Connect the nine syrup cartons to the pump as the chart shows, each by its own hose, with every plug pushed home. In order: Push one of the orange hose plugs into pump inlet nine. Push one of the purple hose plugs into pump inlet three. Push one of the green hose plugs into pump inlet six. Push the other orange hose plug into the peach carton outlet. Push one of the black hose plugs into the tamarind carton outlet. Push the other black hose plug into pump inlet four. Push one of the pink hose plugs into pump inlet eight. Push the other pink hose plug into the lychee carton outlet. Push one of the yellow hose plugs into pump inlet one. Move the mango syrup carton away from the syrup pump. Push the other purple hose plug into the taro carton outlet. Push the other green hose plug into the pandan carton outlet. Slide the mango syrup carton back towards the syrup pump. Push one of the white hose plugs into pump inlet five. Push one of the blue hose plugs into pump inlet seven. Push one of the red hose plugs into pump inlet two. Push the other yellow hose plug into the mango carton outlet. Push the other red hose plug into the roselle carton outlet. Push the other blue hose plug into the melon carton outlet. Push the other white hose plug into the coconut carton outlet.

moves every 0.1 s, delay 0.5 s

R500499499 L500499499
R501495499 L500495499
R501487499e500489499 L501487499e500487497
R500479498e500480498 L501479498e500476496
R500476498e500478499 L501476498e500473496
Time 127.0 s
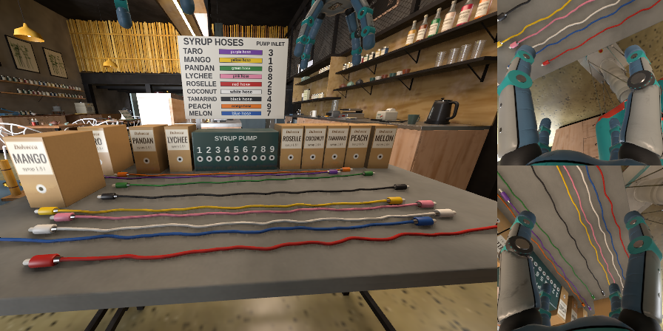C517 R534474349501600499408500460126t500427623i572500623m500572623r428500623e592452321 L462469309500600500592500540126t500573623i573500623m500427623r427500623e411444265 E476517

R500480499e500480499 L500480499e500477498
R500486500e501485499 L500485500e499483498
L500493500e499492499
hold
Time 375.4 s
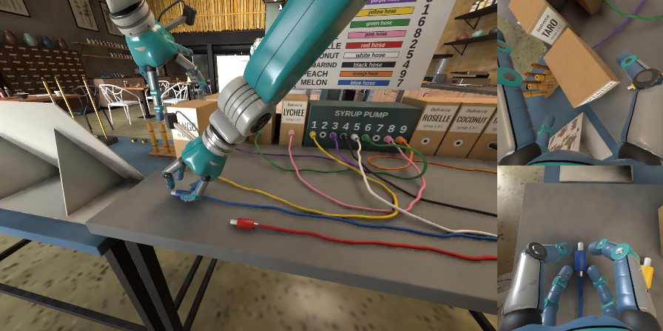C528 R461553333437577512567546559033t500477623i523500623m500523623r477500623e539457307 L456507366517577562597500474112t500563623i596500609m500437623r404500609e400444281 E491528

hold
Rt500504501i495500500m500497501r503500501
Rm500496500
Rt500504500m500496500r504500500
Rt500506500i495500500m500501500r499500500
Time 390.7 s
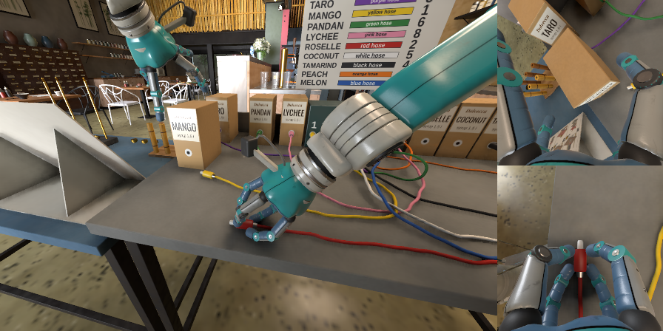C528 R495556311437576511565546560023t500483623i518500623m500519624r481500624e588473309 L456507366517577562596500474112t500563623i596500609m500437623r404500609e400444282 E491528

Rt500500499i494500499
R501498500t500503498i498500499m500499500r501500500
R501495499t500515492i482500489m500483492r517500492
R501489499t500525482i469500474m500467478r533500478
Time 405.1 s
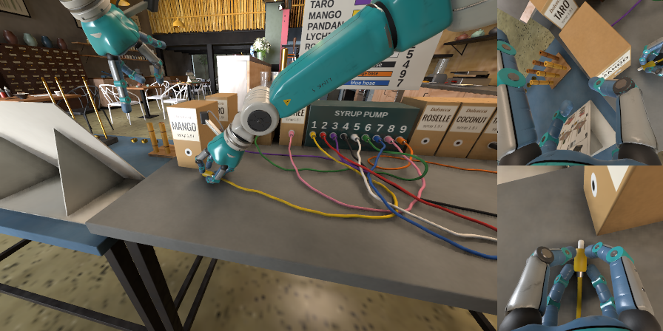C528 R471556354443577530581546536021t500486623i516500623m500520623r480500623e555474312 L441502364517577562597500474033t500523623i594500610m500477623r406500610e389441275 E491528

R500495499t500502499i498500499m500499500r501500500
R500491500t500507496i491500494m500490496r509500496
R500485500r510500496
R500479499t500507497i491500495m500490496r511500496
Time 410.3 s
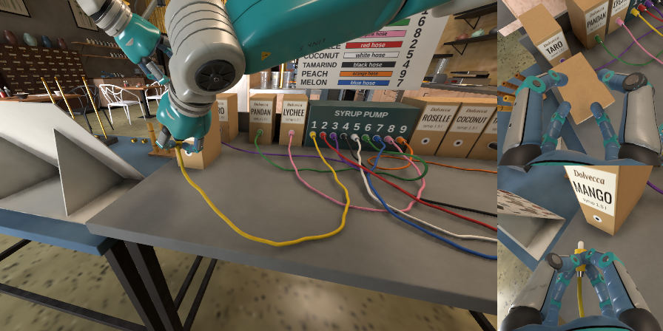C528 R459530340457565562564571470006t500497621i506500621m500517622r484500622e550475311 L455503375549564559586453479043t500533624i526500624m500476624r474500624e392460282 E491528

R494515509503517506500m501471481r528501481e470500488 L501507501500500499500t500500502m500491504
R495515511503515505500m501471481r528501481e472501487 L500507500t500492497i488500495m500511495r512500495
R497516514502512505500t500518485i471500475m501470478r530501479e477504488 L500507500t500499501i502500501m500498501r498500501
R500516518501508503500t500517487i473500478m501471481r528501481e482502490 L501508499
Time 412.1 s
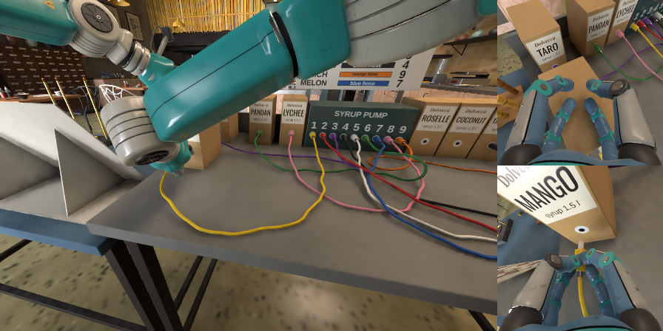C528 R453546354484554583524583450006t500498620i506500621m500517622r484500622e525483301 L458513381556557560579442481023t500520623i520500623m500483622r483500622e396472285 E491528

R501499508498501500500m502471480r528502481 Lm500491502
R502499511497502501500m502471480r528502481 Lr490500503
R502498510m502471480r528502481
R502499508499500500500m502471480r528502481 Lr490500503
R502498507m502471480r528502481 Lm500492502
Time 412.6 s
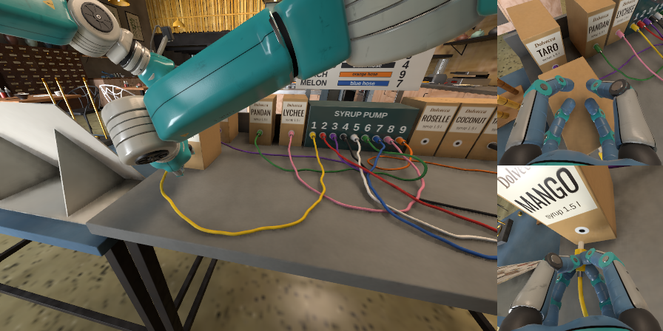C528 R453546354484554583524583450006t500498620i506500621m500517622r484500622e525483301 L458513381556557560579442481024t500520623i520500623m500482623r482500623e396472285 E491528

R502498507m502471480r528502481
R502498508m502471480r528502481
R503499510t500517486i471500475m502469478r529502479 Lr491500502
R503499511t500520483i468500470m502466474r533502475 L499506498m500493502
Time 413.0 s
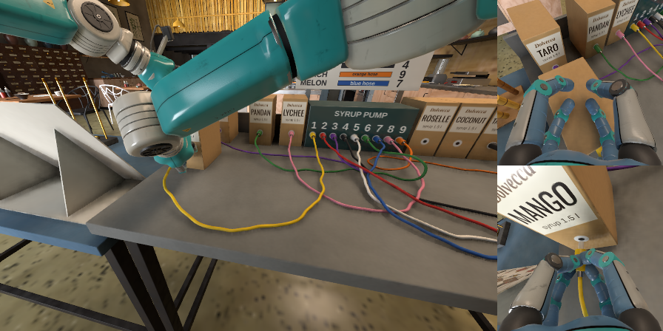C528 R454546358485556581523582447006t500498620i506500621m500517622r484500622e525484300 L458513381556557560579442481026t500520623i520500623m500480623r481500623e396472285 E491528

R504498511t500522481i465500466m502463470r535502471
Rt500523479i464500463m502462467r537502468
Rm502462467r537502468 Lm500494501
Rm502462468r537502469 Lm500495501r492500501
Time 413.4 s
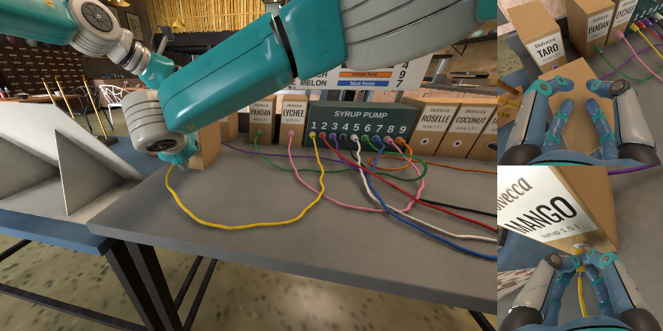C527 R454546361485557581523581447006t500498620i506500621m500517622r484500622e525484301 L458513381556557560579442481026t500520623i520500623m500480623r480500624e396472285 E491528

Rm502462468r537502469
Rt500514490i477500483m501476485r523501486
R502499504t500501499i497500499m500497499r503500499
R501499503t500499500i501500500m500501500r499500500 Lm500496502r492500502
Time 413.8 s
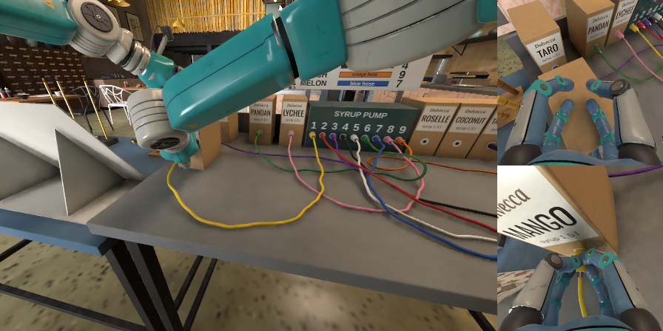C527 R454546362484557580523581447005t500498620i506500621m500517622r484500622e526484301 L458513381556557560579442481027t500520624i520500623m500479623r480500623e396472285 E491528

R501499501t500497500i502500500m500502500r497500500 Lr493500502
R500499499t500497499i502500499m500503500r497500500 Lm500496501
Rt500491500i507500499m500505500r495500500
R498499497t500490502i508500501m500507501r494500501 L499505499m500496501
R498499494t500490502i507500501r494500501 L499502499
R497497490t500494502i505500501m500501501r498500501 L499497499m500497501
R496494486t500496501m500497500r502500500 L499491499r494500502
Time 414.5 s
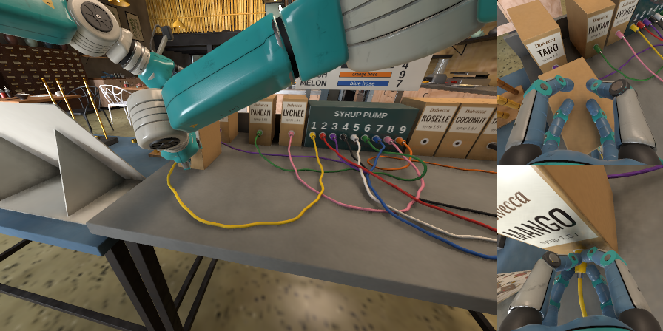C528 R455546362485557581523582447013t500494620i510500622m500520622r481500622e526484301 L458513381556557560579442481027t500520624i520500623m500479624r479500623e396472285 E491528

R495489480m500494500r505500500 L500483498m500499500
R494482475m500494500r505500500 L501476498m500502499r502500499
R495482477 L501478498m500503499r505500498
R497490488 L500488499r506500498
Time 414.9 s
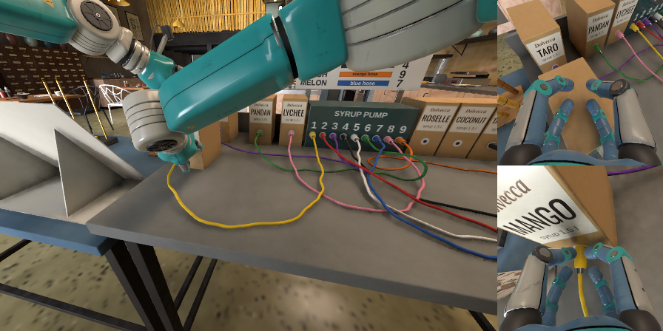C528 R454546360485557581523582447029t500484622i517500623m500526623r475500623e526484301 L458513381556557560579442481027t500520624i520500623m500479624r479500624e396472285 E491528

R499497497
hold
hold
hold
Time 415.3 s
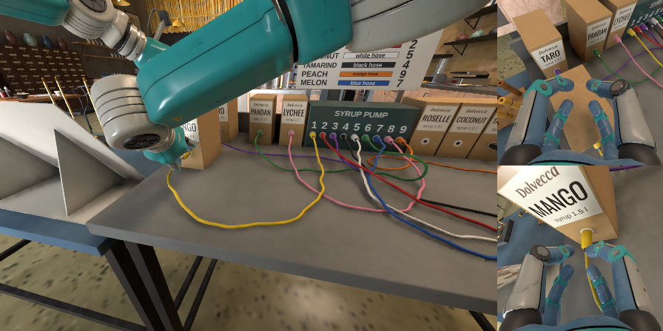C528 R452540351485557581523582447026t500481623i519500623m500521623r479500623e525481301 L458506381556558560579442481028t500520624i520500623m500478624r475500624e396468284 E491528

hold
R500500498
hold
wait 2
E494500
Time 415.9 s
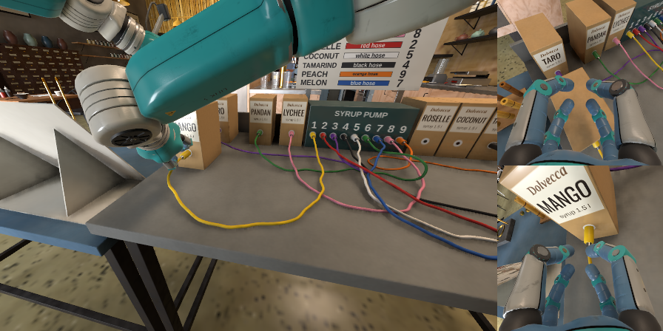C528 R451539350485557581523582447025t500481623i519500623m500519623r481500623e525479301 L458504381556558560579442481026t500520624i520500623m500479623r480500623e396467284 E491528

E472500
E440501
E406502
E383503
E376503
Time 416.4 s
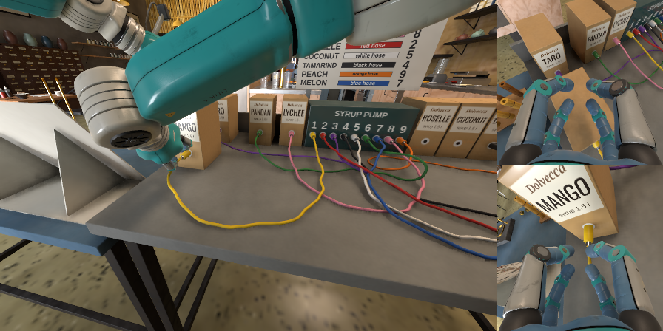C528 R451540350485557581523582447025t500481623i519500623m500519623r481500623e525479301 L458504381556558560579442481026t500520624i520500623m500479623r480500623e396467284 E491528

E386503
E412502
E447501
hold
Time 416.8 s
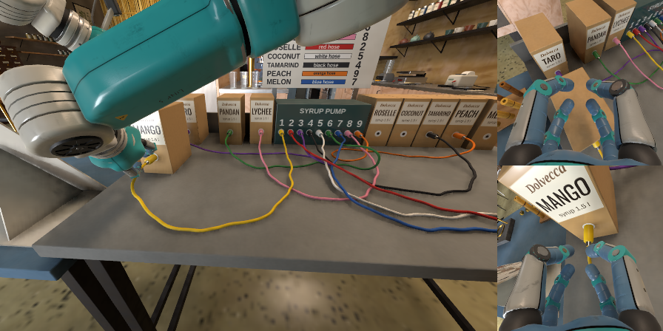C528 R421540333464557574536582455025t500481623i519500623m500519623r481500623e505479307 L419504365538558573582442503026t500520624i520500623m500479623r480500623e385467255 E475528

hold
hold
hold
hold
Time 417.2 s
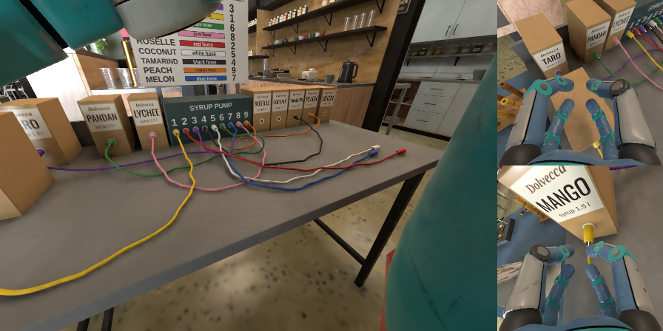C528 R385539293436557552552582475025t500481623i519500623m500519623r481500623e473479304 L369504321504558582573442537026t500520624i520500623m500479623r480500623e385466207 E451528

hold
R501489500
R501479500
R501475500
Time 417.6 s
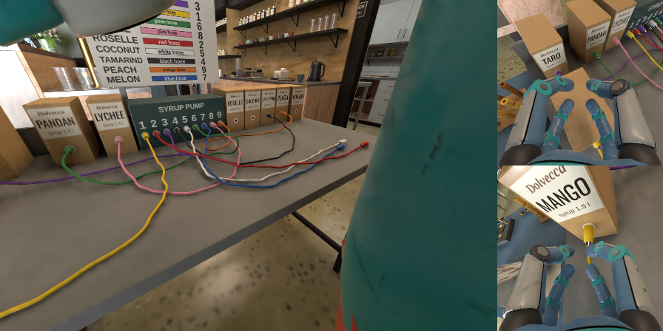C529 R380539283432557546554582479025t500481623i519500623m500519623r481500623e466479302 L362504309497558582569442544026t500520624i520500623m500479623r480500623e388466197 E446529

R501477499
R501485499
hold
hold
hold
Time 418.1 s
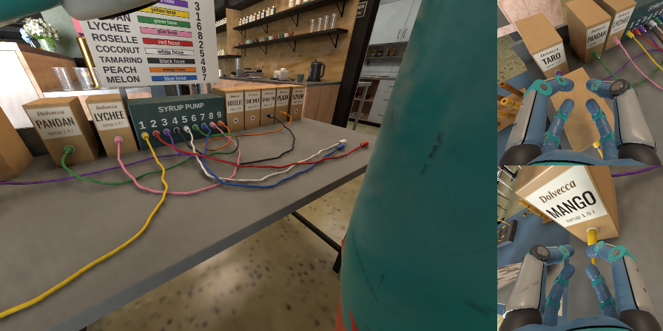C529 R380533283432557546554582479025t500481623i519500623m500519623r481500623e466475303 L362504309497558582569442544026t500520624i520500623m500479623r480500623e388466197 E446529

B500500499
B500500494
B500500487
B500500479
R501498500 L502498500 B500499473
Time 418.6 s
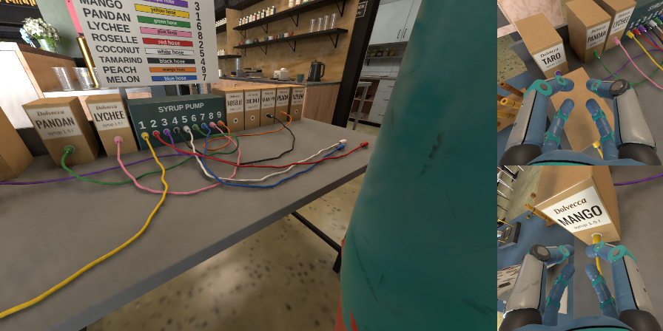C529 R380529283432557546554582479025t500481623i519500623m500519623r481500623e467472304 L362504309497558582569442544026t500520624i520500623m500479623r480500623e388466197 E446529

B499498468
B499497463
L501498500 B500495456
R501499500 B500494452
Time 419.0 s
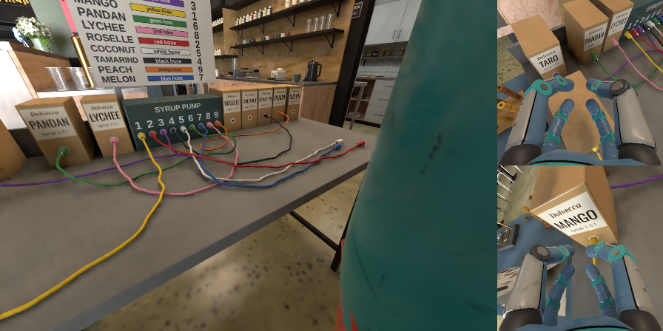C529 R380529283432557546554582479025t500481623i519500623m500519623r481500623e466473304 L362504309497558582569442544026t500520624i520500623m500479623r480500623e388466196 E446529

B499492448
R501498500 B499490443
R501498500 L502498500 B499488439
B498486436
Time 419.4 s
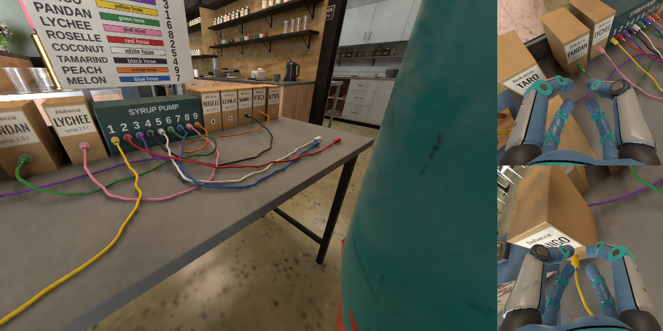C528 R380529283432557546554582479025t500481623i519500623m500519623r481500623e465473304 L362504309497557582569442544026t500520624i520500623m500479623r480500623e388467195 E446529

R500499501 B498483432
B498481428
L501499501 B498478427
R501498500 B498475423
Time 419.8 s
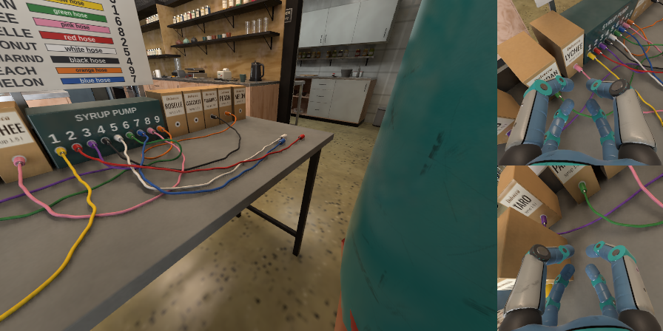C528 R380529283432557546554582479025t500481623i519500623m500519623r481500623e465473303 L362504310497557582569442544026t500520624i520500623m500479623r480500623e388467195 E446529

L501498500 B499472419
R501498501500501500500 B500469418
B502466419
L500498499 B503463417
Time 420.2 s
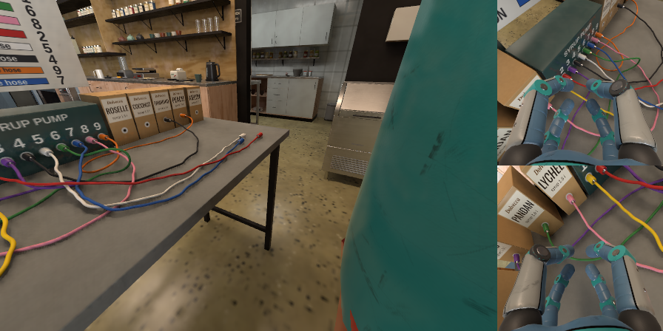C529 R380530283432557546554582479025t500481623i519500623m500519623r481500623e467473304 L363504310497558582569442544026t500520624i520500623m500479623r480500623e388466197 E446529

L502499502500501500500 B505460425
B506457435
B505454441
L500497499 B504451444
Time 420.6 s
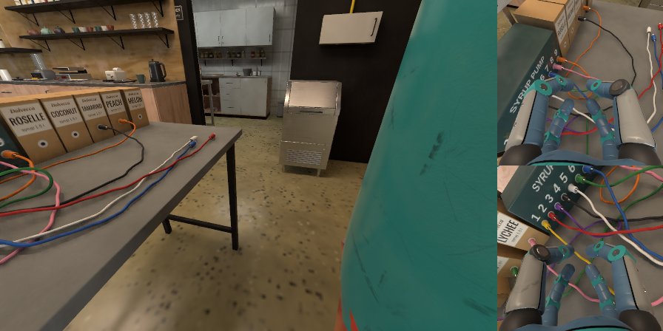C529 R381529284432557547554582479025t500481623i519500623m500519623r481500623e464473303 L362504310496558582569442544026t500520624i520500623m500479623r480500623e389466194 E446529

B504448447
B504446449
R500499499 B504443452
B503440456
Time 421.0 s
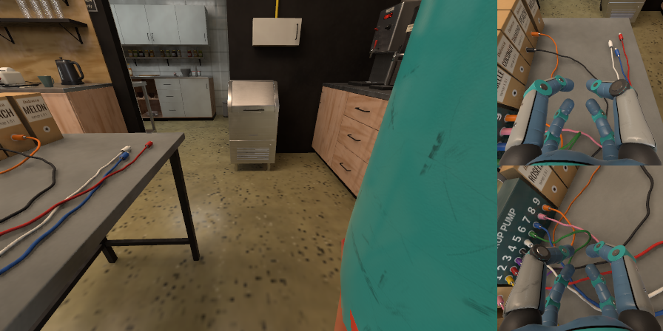C528 R381529284432557547554582479025t500481623i519500623m500519623r481500623e465473303 L363504310497558582569442543026t500520624i520500623m500480623r480500623e389467194 E446529

B502438460
B502435465
L500499499 B502433469
B501431474
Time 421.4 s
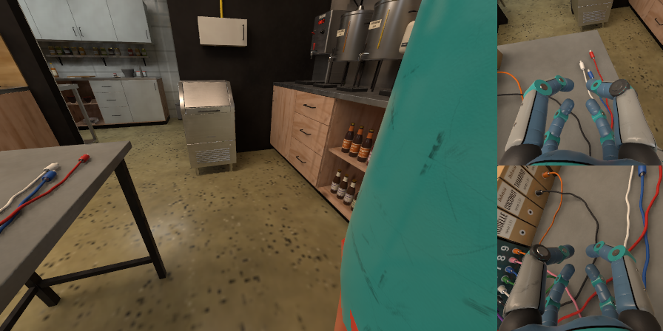C529 R380529284432557547554582479025t500481623i519500623m500519623r481500623e466473304 L363504310497558582569442543026t500520624i520500623m500480623r480500623e388467198 E446529

B501429480
B500427486
B499425492
L500497497 B499424492
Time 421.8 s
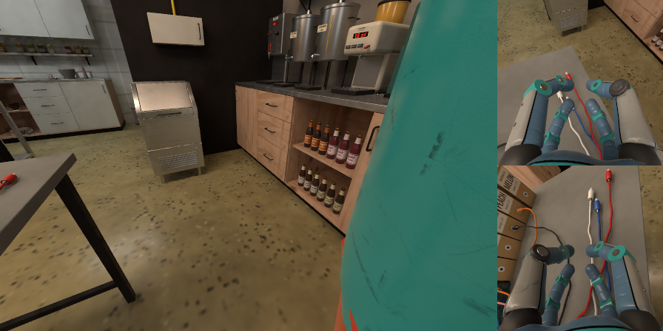C529 R380529283432557546554582479025t500481623i519500623m500519623r481500623e466473304 L363504310497558582569442543026t500520624i520500623m500480623r480500623e388467198 E446529

B498424494
R500499501500499500500 L500499501500499500500 B498422507
hold
B499424493
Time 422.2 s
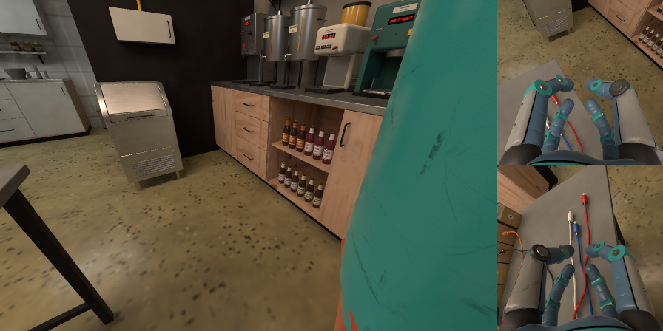C529 R381530283432557546554581479025t500481623i519500623m500519623r481500623e467473304 L363504310497558582569442543026t500520624i520500623m500480623r480500623e388467197 E446529

B505424487
B516424507
B524425518
B530426520
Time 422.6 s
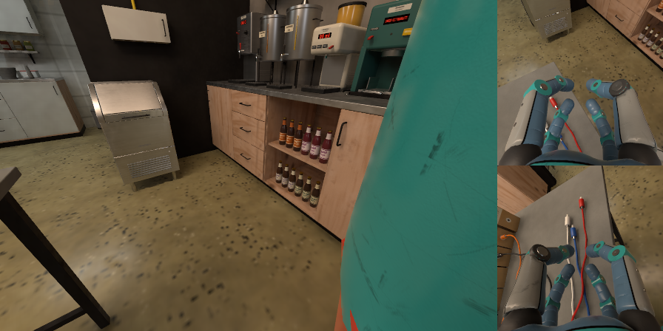C529 R381530283432557546554581479025t500481623i519500623m500519623r481500623e468472305 L362504310497557582569442544026t500520624i520500623m500480623r480500623e388466198 E446529

R503497499 L504497500 B537426521
B543427521
B549428520
L499499499 B555429520
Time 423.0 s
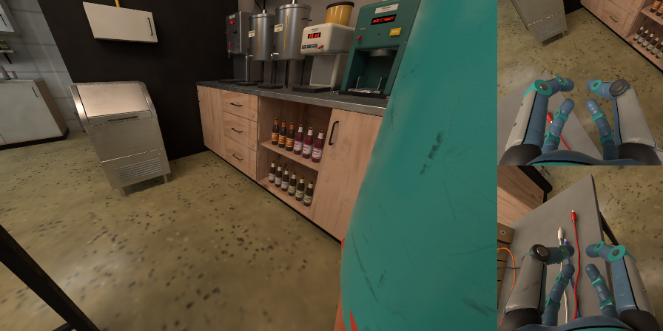C528 R381530283432557546554581480025t500481623i519500623m500519623r481500623e467472305 L362504310496557582569442544026t500520624i520500623m500480623r480500623e389466198 E446529

B560430520
B563431520
B565432520
B567433520
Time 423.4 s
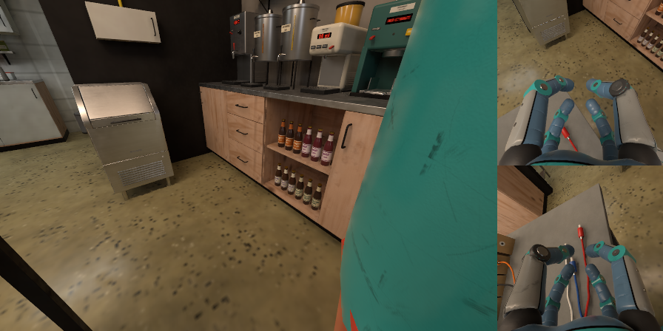C529 R380529283432557546554582479025t500481623i519500623m500519623r481500623e469472303 L362504310496557582569442544026t500520624i520500623m500480623r480500623e390466196 E446529

B568434520
B568435520
R500499499 B567436520
B564437520
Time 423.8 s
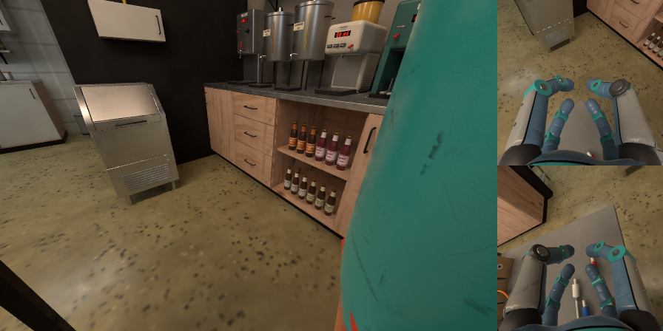C529 R381529283432557546554582479025t500481623i519500623m500519623r481500623e470472302 L362504310496557582569442544026t500520624i520500623m500480623r480500623e391466195 E446529

B560438521
L502498498 B557439521
B552440521
B546441521
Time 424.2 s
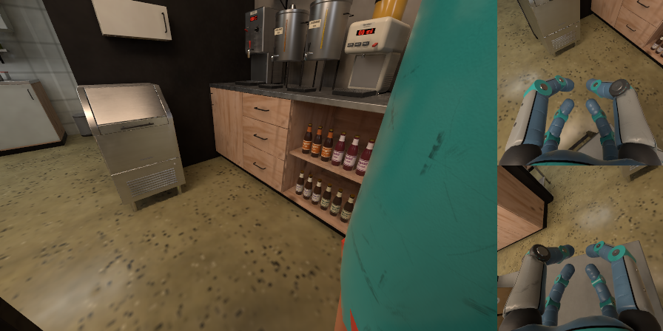C529 R381529283432557546554582479025t500481623i519500623m500519623r481500623e470472302 L362504310497557582569442544026t500520624i520500623m500480623r480500623e391466195 E446529

B539441522
B532442522
B525442522
B516442522
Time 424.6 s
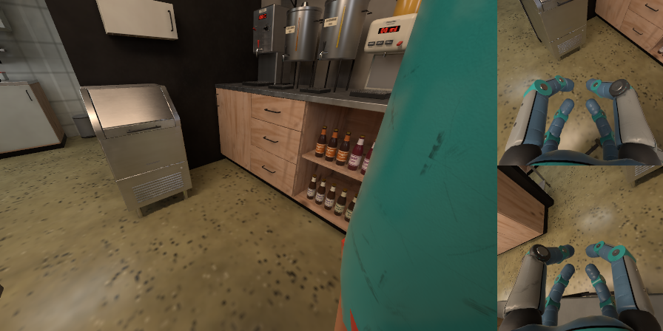C529 R380530283432557546554581479025t500481623i519500623m500519623r481500623e467472304 L362504309497557582569442544026t500520624i520500623m500480623r480500623e388466197 E446529

B508442523
B501442526
B497442532
L497498494 B495445520
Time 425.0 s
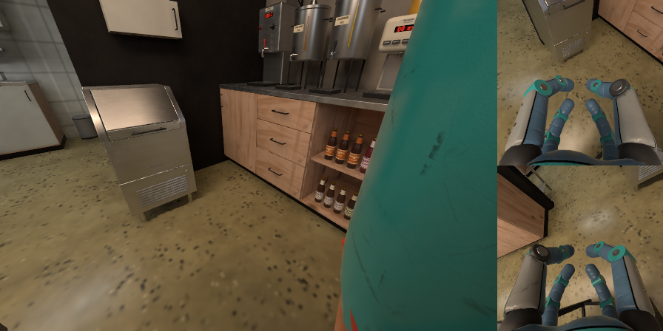C529 R380529283432557546554582479025t500481623i519500623m500519623r481500623e468472303 L363504309497557582569442544026t500520624i520500623m500480623r480500623e389466196 E446529

L502498500 B494448502
B496448520
B496449537
B496450554
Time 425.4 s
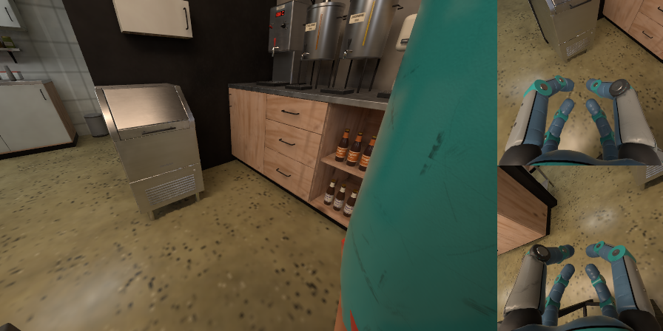C529 R380529283432557546554582479025t500481623i519500623m500519623r481500623e469472305 L362504309496558582569442544026t500520624i520500623m500480623r480500623e387466201 E446529

R500498496 L498498495 B495453550
R500499501 B495457546
B496458558
B496461566
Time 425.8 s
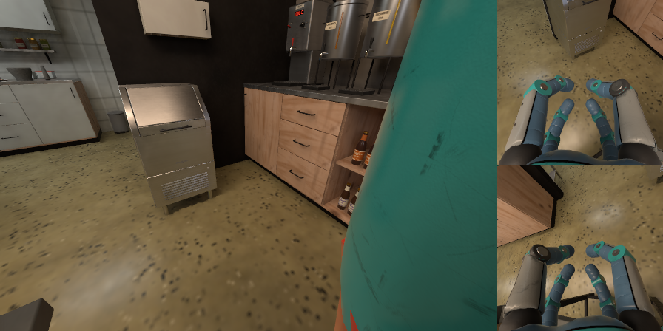C529 R380529283432557546554582479025t500481623i519500623m500519623r481500623e467472304 L363504310497558582569442543026t500520624i520500623m500480623r480500623e388466197 E446529

L500498497 B496464564
B496468562
R500499502 B498471567
B499473568
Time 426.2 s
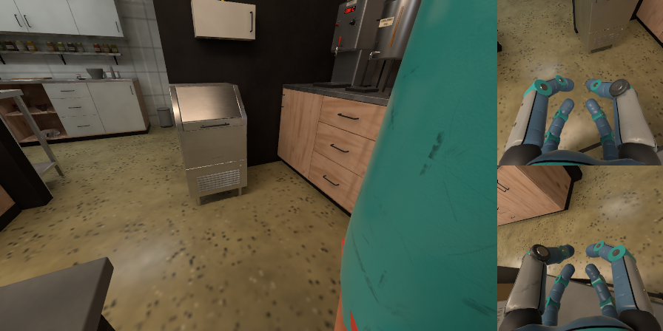C529 R380530283432557546554582479025t500481623i519500623m500519623r481500623e466473303 L362504309497558582569442544026t500520624i520500623m500480623r480500623e388467197 E446529

B499476572
R500498499 L500498499 B499479570
B500482563
B501485559
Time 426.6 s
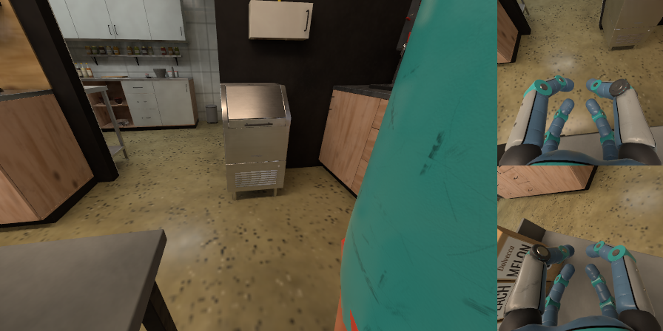C528 R380529283432557546554582479025t500481623i519500623m500519623r481500623e466473304 L362504309496557582569442544026t500520624i520500623m500480623r480500623e387467197 E446529

B501486557
B502488550
B502491538
R501498502 B503492532
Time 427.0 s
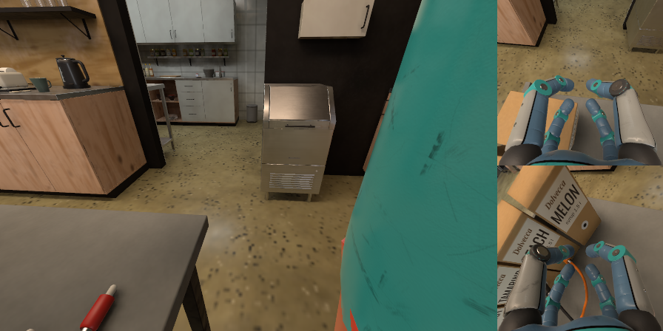C528 R380529283432557546554582480025t500481623i519500623m500519623r481500623e468473305 L362504309496557582569442544026t500520624i520500623m500480623r480500623e387467199 E446529

L501498500 B503494521
R501498500 B503495513
hold
hold
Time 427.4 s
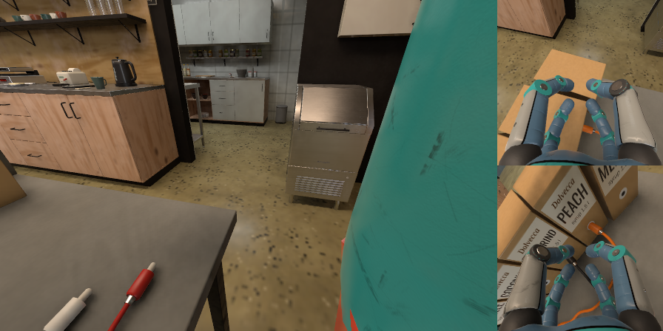C529 R380529283432557546554582479025t500481623i519500623m500519623r481500623e466473303 L362504309497557582569442543026t500520624i520500623m500480623r480500623e388467197 E446529

hold
R501499500
hold
L501498500
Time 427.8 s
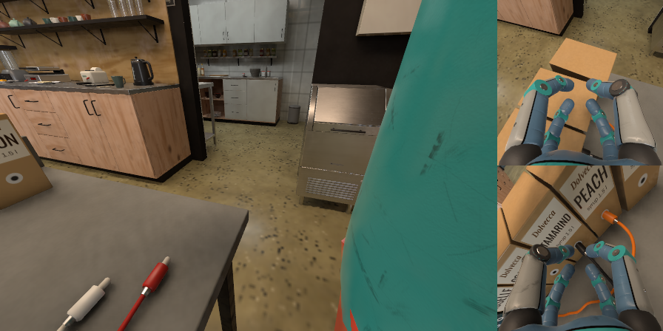C529 R380529283432557546554582479025t500481623i519500623m500519623r481500623e467473304 L362504309497557582569442543026t500520624i520500623m500480623r480500623e388466197 E446529

hold
hold
hold
B500500500
